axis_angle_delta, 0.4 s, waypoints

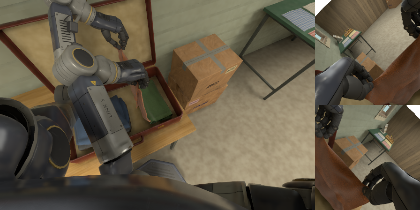R 383 154 1191, 8 -7 -99, 79 -60 11, 0, tips 17 45 122, 22 60 126, 4 59 125, -13 54 122, -27 56 109. L 543 262 1195, 4 -11 -99, -38 92 -12, 0, tips 17 -43 123, 21 -58 126, 4 -55 125, -13 -50 122, -27 -52 109. Base. Head 11 63. Camera 95 16 1622, 44 9 -89, 20 -98 0

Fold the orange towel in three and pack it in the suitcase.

right position: 0.3 0.3 -2.1; rotation: 0.63 0.73 0.27 1.6; thumb: 0.2 2.0 -1.0; index: -0.2 -1.7 -0.6; middle: 0.1 -0.8 -0.3; ring: 0.0 0.0 0.0; little: 0.0 0.0 0.0
left position: 0.1 0.4 -2.1; rotation: 0.90 0.29 0.33 1.5; thumb: 0.1 -2.3 -1.1; index: -0.1 1.7 -0.7; middle: 0.1 0.7 -0.3; ring: 0.0 0.0 0.0; little: 0.0 0.0 0.0
base: 0.0 0.0 0.0
